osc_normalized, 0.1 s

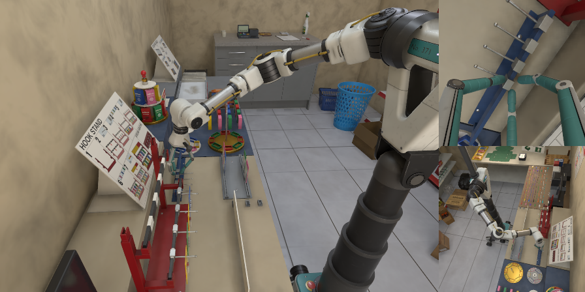R 669 -353 57, 17 0 -99, 99 0 17, 23, tips 0 -20 200, 16 9 199, -13 8 200. Base. Camera 531 526 760, -5 -83 -55, -100 6 0

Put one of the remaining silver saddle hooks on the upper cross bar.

[0.000, 0.000, 0.000, 0.000, 0.000, 0.000, 0.81, 0.000, 0.000, 0.000, -0.008, -0.011, 0.000, 0.010, -0.006, 0.000, 0.000, 0.000, 0.000]
